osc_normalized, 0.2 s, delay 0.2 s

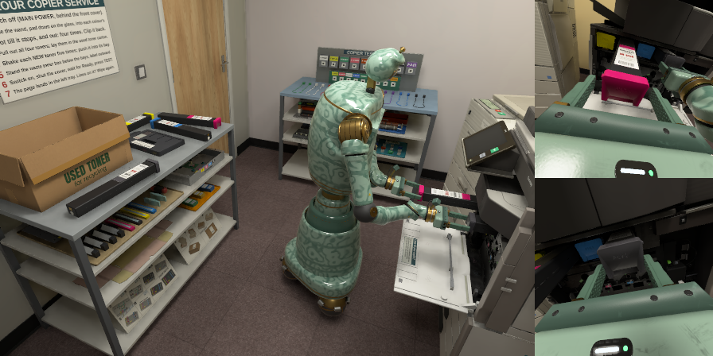R 585 -128 764, 100 -1 -1, -1 -100 -1, 67. L 395 45 769, 99 0 -11, 0 -100 0, 94. Base. Camera 268 -1472 1629, -35 79 -50, 92 40 0

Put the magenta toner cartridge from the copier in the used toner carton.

[-0.275, 0.003, 0.001, 0.000, 0.000, 0.000, -0.04, 0.009, 0.000, 0.032, 0.003, 0.180, -0.002, -0.71, 0.000, 0.000, 0.000]
